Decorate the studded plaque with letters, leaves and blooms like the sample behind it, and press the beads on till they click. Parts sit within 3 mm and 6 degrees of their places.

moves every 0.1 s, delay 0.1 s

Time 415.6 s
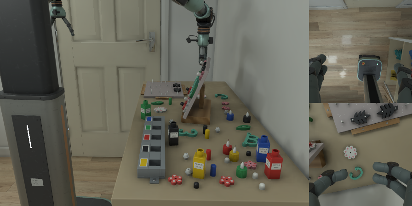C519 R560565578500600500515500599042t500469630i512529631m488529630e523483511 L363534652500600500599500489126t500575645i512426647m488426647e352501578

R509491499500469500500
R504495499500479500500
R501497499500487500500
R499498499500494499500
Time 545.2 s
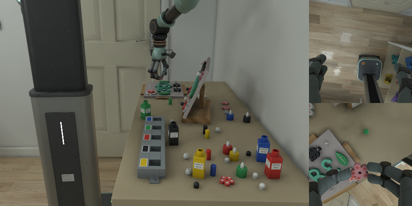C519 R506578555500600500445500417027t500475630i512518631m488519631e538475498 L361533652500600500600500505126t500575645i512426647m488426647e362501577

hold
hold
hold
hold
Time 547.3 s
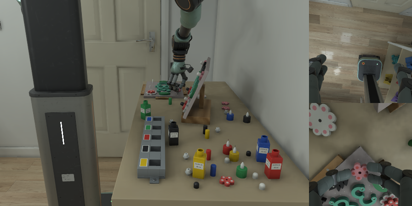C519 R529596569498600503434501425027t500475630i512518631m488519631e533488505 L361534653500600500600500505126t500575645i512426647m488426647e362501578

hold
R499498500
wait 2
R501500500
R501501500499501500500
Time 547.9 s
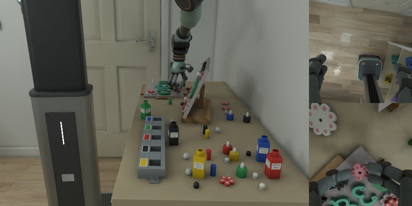C519 R529596570498600503434501425027t500475630i512518631m488519631e533488505 L361534653500600500600500505126t500575645i512426647m488426647e362501578

R501501499
R500502498
R499502498
R499502499
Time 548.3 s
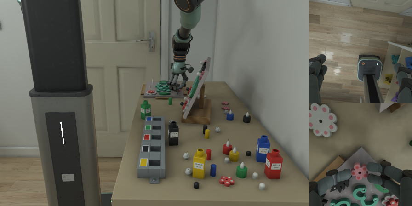C519 R530597570498600502433500425027t500475630i512518631m488519631e532489506 L361534653500600500600500505126t500575645i512426647m488426647e362501578

hold
hold
hold
R499505500500500499500
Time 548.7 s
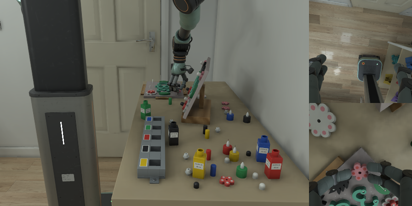C519 R530598570498600502434500425027t500475630i512518631m488520631e532490506 L361534653500600500600500505126t500575645i512426647m488426647e362501578

R499509499
R499508499
R500504499
hold
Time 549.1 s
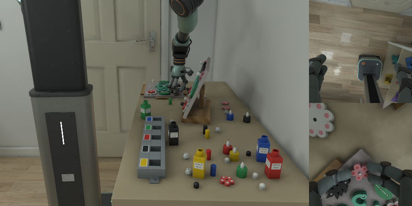C519 R530601570499600502434501425027t500475630i512518631m488519631e529493506 L361534653500600500600500505126t500575645i512426647m488426647e362501578

R499499499
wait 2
Rt500503499i500498500m500497499
R499498499t500501500i500499500m500499500
Rt500498500i500502500m500502500
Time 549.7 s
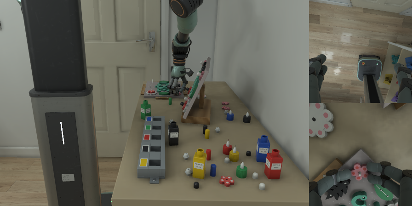C519 R530601570499600502434501425027t500475630i512518631m488519631e529493506 L361534653500600500600500505126t500575645i512426647m488426647e362501578

Rt500497500i500503500m500503500
Rt500495500i500505500m500505500
Ri500509500m500507500
hold
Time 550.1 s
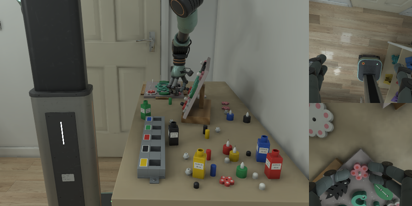C519 R530601570499600502434501425034t500472630i512522631m488523631e529493506 L361534653500600500600500505126t500575645i512426647m488426647e362501578

R499498499t500499499i500505499
R499494499
R501490500
R506488501
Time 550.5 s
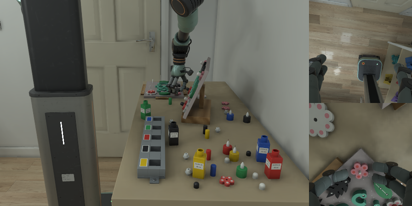C519 R530600570499600502433501425040t500470629i512528631m488527631e529492506 L361534653500600500600500505126t500575645i512426647m488426647e362501578

R513486503t500501500
R525485505
R537485506500501500500
R549486503499507500500
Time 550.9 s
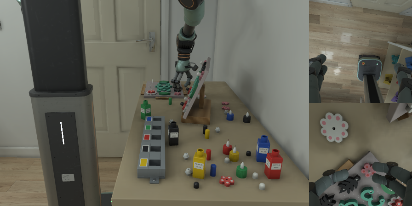C519 R537594572499600502433501425040t500471629i512528630m488528631e535486508 L361534653500600500600500505126t500575645i512426647m488426647e362501578

R556488499499515500500
R555491492500523499500
R548496484500529499500
R544501473500534499500
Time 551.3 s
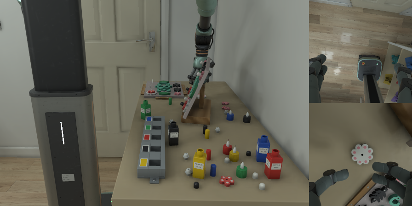C519 R559590570499600501417500444040t500471629i512528630m488527631e543476515 L361534653500600500600500505126t500575645i512426647m488426647e362501578

R540505463500537500500
R536509455499538500500
R530511453499535500500
R522513458500527500500
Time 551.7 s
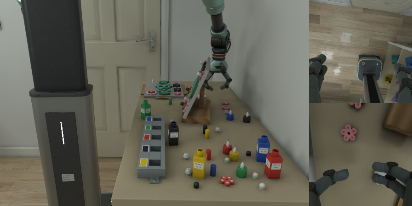C519 R576593555500600500400500492040t500471629i512528630m488527631e544474514 L361534653500600500600500505126t500575645i512426647m488426647e362501578

R516512464500520499500
R509509476500510499500
R504506486
R501503494500500500500
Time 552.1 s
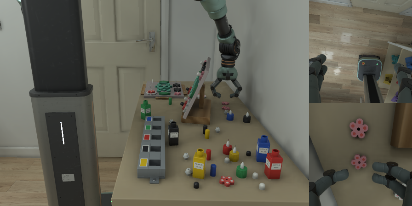C519 R582598543500600500401500516040t500471629i512528630m488527631e541478511 L361534653500600500600500505126t500575645i512426647m488426647e362501578

hold
R499499499
hold
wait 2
R499502499
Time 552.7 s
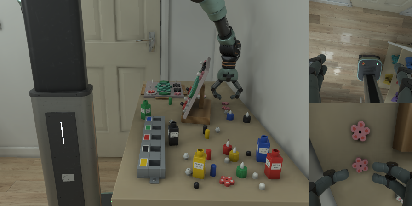C519 R582599542500600500401500517040t500471629i512528630m488527631e541480511 L361534653500600500600500505126t500575645i512426647m488426647e362501578

R499507498
R498509498
R499509499
R499507500
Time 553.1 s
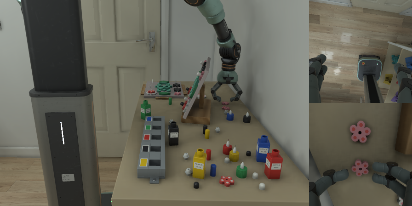C519 R582602541500600500401500517040t500471629i512528630m488527631e539483512 L361534653500600500600500505126t500575645i512426647m488426647e362501578

R499505499
hold
hold
hold
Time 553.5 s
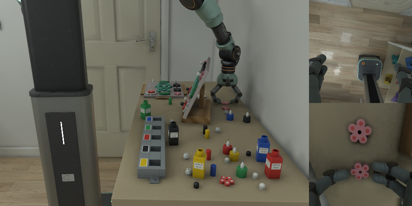C519 R582604541500600500401500517040t500471629i512528630m488527631e537486513 L361534653500600500600500505126t500575645i512426647m488426647e362501578

Rt500504500i500496500m500495499
Rt500505500i500495500
Rm500495500
Rt500503500i500495500m500495500
Ri500495500m500495500
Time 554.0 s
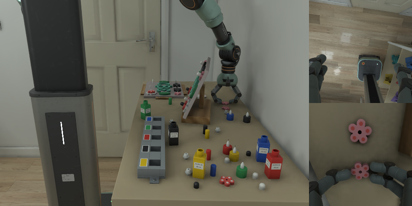C519 R582604541500600500401500516031t500476629i512523630m488523630e537486513 L361534653500600500600500505126t500575645i512426647m488426647e362501578

Rt500502500i500495500m500495500
Rt500498500i500495500m500500501
Rt500500499i500499499m500499499
Rt500503499i500498499m500498499
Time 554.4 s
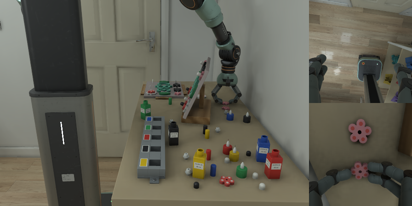C519 R582604541500600500401500516028t500475630i512519631m488520631e537486513 L361534653500600500600500505126t500575645i512426647m488426647e362501578

Rt500506498i500498498m500496498
hold
R499496499t500506497i500496498m500495498
R499492500
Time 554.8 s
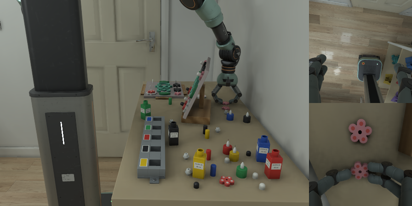C519 R582604541500600500401500517027t500476629i512520630m488520630e537486513 L361534653500600500600500505126t500575645i512426647m488426647e362501578

R499489503
R498488508t500506498
R495489521
R490491533
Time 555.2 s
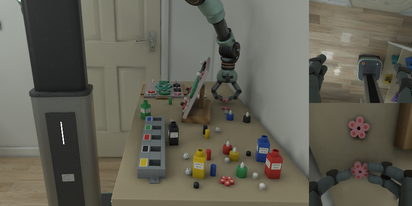C519 R582600544500600500401500517027t500476630i512520630m488520631e539482512 L361534653500600500600500505126t500575645i512426647m488426647e362501578

R483492547
R475493553
R466493554500502500500
R459493550500505500500
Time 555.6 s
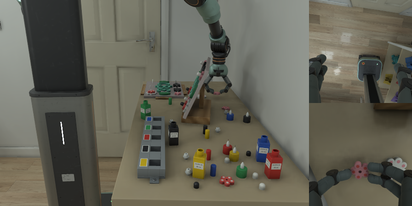C519 R574598564500600500401500517027t500476630i512520630m488520631e540483517 L361534653500600500600500505126t500575645i512426647m488426647e362501578

R451493545500515500500
R446494538500526500500
R442495532500534500500
R439495527500538500500
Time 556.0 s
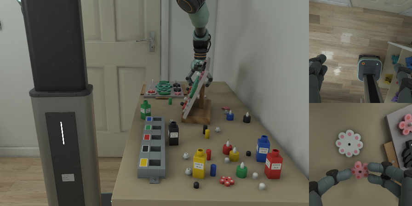C519 R554596582500600500409500541027t500476630i512520630m488520631e536489520 L361534653500600500600500505126t500575645i512426647m488426647e362501578

R436495524501540501500
R437495520501540501500
R435497517500541501500
R434497516500542500500
